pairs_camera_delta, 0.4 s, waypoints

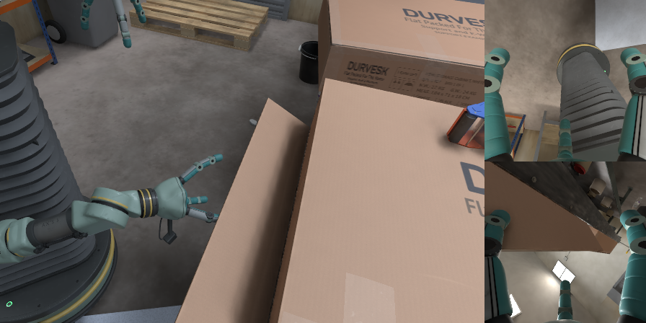R -61 72 754, 84 -9 54, -45 -66 60, 142, tips 0 -82 147, 71 41 147, -71 41 147. L -309 -334 801, -9 70 71, 48 65 -59, 142, tips 0 82 147, 71 -41 147, -71 -41 147. Camera 1392, 8 -70 -71

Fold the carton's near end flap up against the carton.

R: position x=+70 y=-32 z=-59 rotation rx=-0.2 ry=+0.1 rz=-0.1 thumb thumb_x=+0 thumb_y=+0 thumb_z=+0 index index_x=+0 index_y=+0 index_z=+0 | L: position x=+1 y=+1 z=+0 rotation rx=+0.0 ry=+0.0 rz=+0.0
